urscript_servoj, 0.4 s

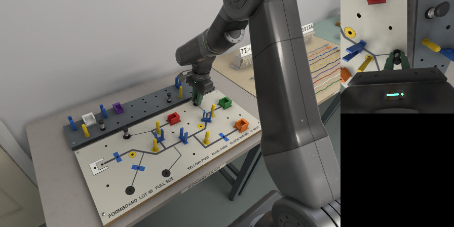R joints 11 52 76 0 52 79, 599 -174 20, 0 0 -100, 100 0 0, 18. Torso joints 434. Base. Camera 100 306 591, 60 -41 -69, -55 -83 2
servoj([0.1969, 0.8992, 1.3253, 0.0001, 0.9130, 1.3765])
rq_move(213)
set_torso([0.434])
set_base([0.000, 0.000, 0.0000])

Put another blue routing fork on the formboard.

servoj([0.1981, 0.8918, 1.3248, 0.0005, 0.9218, 1.3751])
rq_move(173)
set_base([0.000, 0.000, 0.0001])
